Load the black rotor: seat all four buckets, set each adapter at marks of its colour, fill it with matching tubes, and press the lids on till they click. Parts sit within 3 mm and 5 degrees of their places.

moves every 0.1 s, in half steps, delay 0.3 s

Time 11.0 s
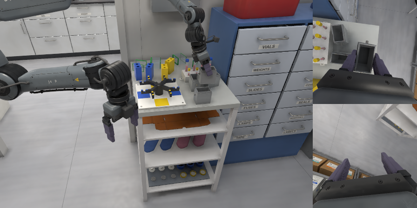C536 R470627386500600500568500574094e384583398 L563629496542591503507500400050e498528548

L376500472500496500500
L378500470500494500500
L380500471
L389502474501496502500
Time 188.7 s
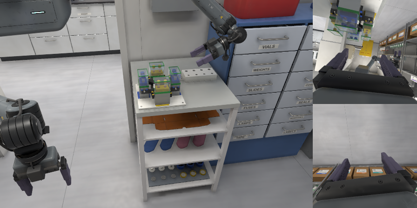C536 R421638341500600500595500530094e352594395 L544607488412547488513500401094e525524486

hold
hold
hold
hold
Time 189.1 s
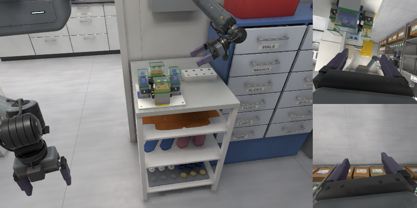C536 R421638341500600500595500530094e352594395 L544607488412547488513500401094e525524486

hold
hold
hold
hold
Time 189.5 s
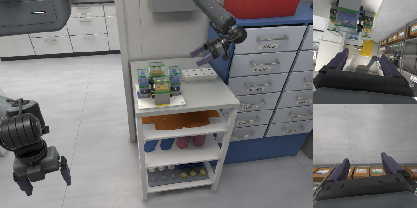C536 R421638341500600500595500530094e352594395 L544607488412547488513500401094e525524486

done
